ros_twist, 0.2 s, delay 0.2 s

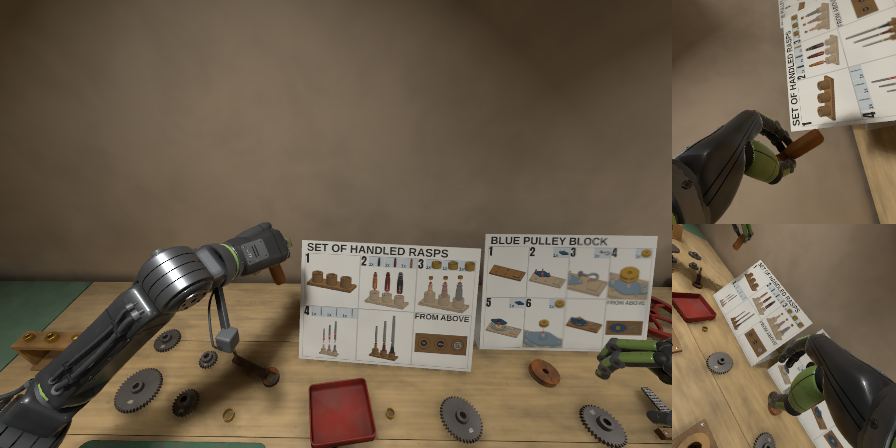R 271 -420 255, 22 12 -97, 84 48 25, 48, tips 15 16 124, 24 78 125, 6 79 125, -10 41 65, -21 39 60. L 518 127 297, 74 18 -65, -39 90 -19, 16, tips 15 -31 124, 24 -63 126, 6 -61 126, -10 -43 56, -22 -41 51. Base. Camera 109 -2 657, 82 -1 -57, -2 -100 0

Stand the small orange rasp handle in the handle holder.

right_twist: {linear: {x: 0.000, y: -0.002, z: -0.001}, angular: {x: 0.00, y: 0.00, z: 0.00}}
right_gripper: {position: 0.048}
right_thumb: {thumb_x: 0.000, thumb_y: 0.000, thumb_z: 0.000}
right_index: {index_x: 0.000, index_y: 0.000, index_z: 0.000}
right_middle: {middle_x: 0.000, middle_y: 0.000, middle_z: 0.000}
right_ring: {ring_x: 0.000, ring_y: 0.000, ring_z: 0.000}
right_little: {little_x: 0.000, little_y: 0.000, little_z: 0.000}
left_twist: {linear: {x: -0.072, y: -0.199, z: 0.058}, angular: {x: 0.27, y: -0.53, z: -0.26}}
left_gripper: {position: 0.001}
left_thumb: {thumb_x: 0.000, thumb_y: 0.000, thumb_z: 0.000}
left_index: {index_x: 0.000, index_y: 0.000, index_z: 0.000}
left_middle: {middle_x: 0.000, middle_y: 0.000, middle_z: 0.000}
left_ring: {ring_x: 0.000, ring_y: 0.000, ring_z: 0.000}
left_little: {little_x: 0.000, little_y: 0.000, little_z: 0.000}
cmd_vel: {linear: {x: 0.000, y: 0.000}, angular: {z: 0.00}}
